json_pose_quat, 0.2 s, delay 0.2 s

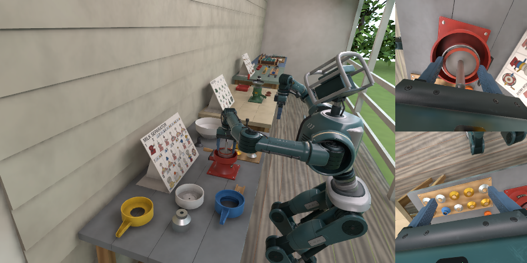R 268 -302 1001, 0 0 -100, 0 100 0, 110. L 509 7 854, 1 0 -100, 100 2 1, 75. Base. Camera 245 1236 1497, 30 -86 -40, -94 -35 4
{"right": {"position": [0.268, -0.302, 1.001], "rotation": [0.000, 0.000, -1.000, 0.000], "gripper": 0.110}, "left": {"position": [0.509, 0.007, 0.854], "rotation": [0.003, 0.699, 0.716, 0.004], "gripper": 0.075}, "base": [0.000, 0.000, 0.000]}

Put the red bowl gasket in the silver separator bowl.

{"right": {"position": [0.268, -0.302, 1.002]}, "left": {"gripper": 0.090}}
